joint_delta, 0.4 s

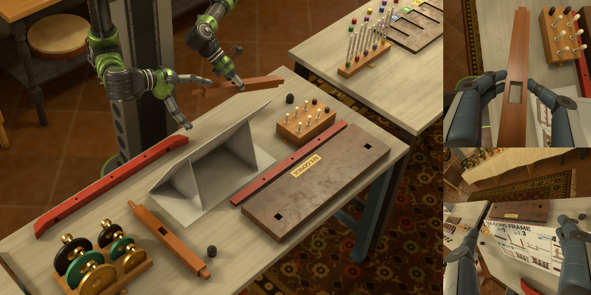R joints 20 -9 128 86 -104 70, 465 -133 380, 59 58 -56, 44 -81 -39, 126, tips 0 -75 145, 12 74 147, -12 74 147. L joints -58 -33 124 -51 -83 -137, 271 176 163, 11 48 -87, 99 -12 6, 28, tips 0 21 144, 12 -23 146, -12 -23 146. Torso joints 693. Base. Camera 1563 -875 1587, -55 42 -72, 60 80 1

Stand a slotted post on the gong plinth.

R509496503505493499500i500500500 L486502501497488505485t500477490i500521493m500521493 B576565559
